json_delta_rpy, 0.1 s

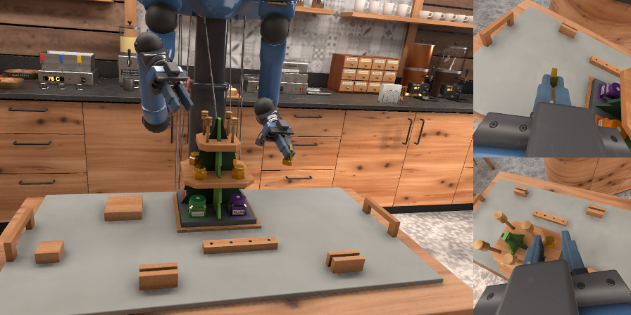R 549 -174 337, 68 38 -62, 50 -86 2, 31. L 462 183 170, 86 17 -48, 25 -96 12, 8. Base. Camera 1493 -255 541, -91 23 -34, 22 97 8

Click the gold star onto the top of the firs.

{"right": {"position": {"x": 0.1, "y": -10.3, "z": 1.6}}, "left": {"position": {"x": 6.0, "y": -17.7, "z": 20.5}, "rotation": {"roll": -1.5, "pitch": -1.6, "yaw": -1.9}, "grip": 0.00}}
